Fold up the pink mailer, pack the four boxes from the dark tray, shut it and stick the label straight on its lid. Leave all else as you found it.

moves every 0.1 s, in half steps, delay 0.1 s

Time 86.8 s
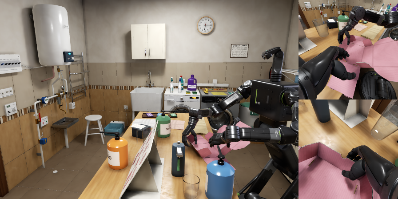C513 R576659576529592473406521472048t515514624i521578625m505575625r487577622l472577609e640621651 L611637528543575550575502434069t515492625i521409626m504408625r488406621l472405607e682597472

R506502505499494514500t500484500i500515500m500518500r500517500l501514497 L524514471521466494500e564508470
R508504506497494513500t500491500r500514499 L526514472521464497500t500501500
R508504506497494513500t500498500r500507499l500506498 L528514472521464497500
R506508508498496512500l500502499 L530514473520464498500
R506508505498496512500l500501500 L532514474520466501500
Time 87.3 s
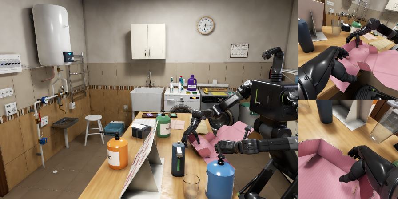C513 R577661577519594473406510467084t515497624i521595625m504596625r487596621l473596606e643624656 L616641521527563573591508460078t515500624i521407625m504406625r488406621l473407608e698599465

R505508504497494513500l500501500 L533514475519464502500
R505508504497494513500 L533516475519464502500e576508490
R505508504495494512500 L533516478517464504500e579516495
R504506501495492512500 L534516481518464507500e580524504
R506506499495490512500 L537516484519464508500e582530510
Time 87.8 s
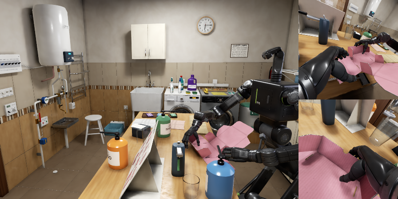C513 R578663577511595471407499463083t515498624i521596625m504596625r487596621l473596607e647627659 L623645515500550587599514491078t515500625i521407625m504406625r488406621l473407608e717601461

R504504498494488513500 L535516485518464510500e584540520
R504508498493486512500 L536522488516464508500e587554533
R503506497493482512500 L536522491515464510500e590568551
R502502494491478514500 L535520492514464511500e591578569
R504504493491472514500 L532520493513464513500e585584585
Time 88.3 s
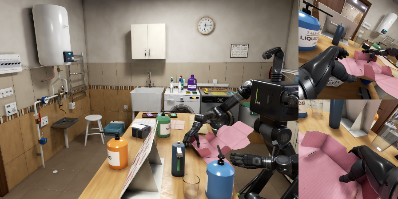C513 R578664576504594467413487452084t515496624i521596625m504596625r487596621l473596607e649629662 L630649512469536588595521525078t515500625i521407625m504406625r488406621l473407608e739612467

R502506491490468515500 L528520494513466513500e575582595
R503508490489466514500t499504500 L521518497510472510500e557568588
R503510490489464514500t498505501 L514514499506480508500e537548572
R503512490488464511500t497507501 L506508499503490505500
R505514488487462513500t495509501
